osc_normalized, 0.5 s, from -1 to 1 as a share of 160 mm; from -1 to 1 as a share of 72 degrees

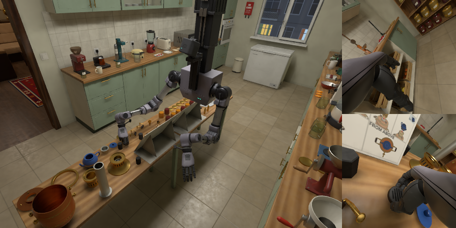R 529 -352 17, 0 0 -100, 50 87 1, 43, tips 15 17 124, 23 74 126, 5 74 125, -12 41 57, -27 38 53. L 540 286 137, 4 25 -97, -83 -53 -17, 96, tips 15 12 123, 26 -105 124, 5 -106 125, -16 -106 122, -40 -102 103. Base. Camera 1229 675 1117, -66 -51 -55, -63 77 4

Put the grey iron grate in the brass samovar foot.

[0.016, 0.098, 0.309, 0.000, 0.000, -0.020, 0.42, 0.000, 0.000, 0.000, 0.000, 0.000, 0.000, 0.000, 0.000, 0.000, -0.001, 0.008, -0.006, -0.001, 0.005, -0.010, 0.000, 0.000, 0.000, 0.000, 0.000, 0.000, -1.00, 0.000, 0.000, 0.000, 0.000, 0.000, 0.000, 0.000, 0.000, 0.000, 0.000, 0.000, 0.000, 0.000, 0.000, 0.000, 0.000, 0.000, 0.000]
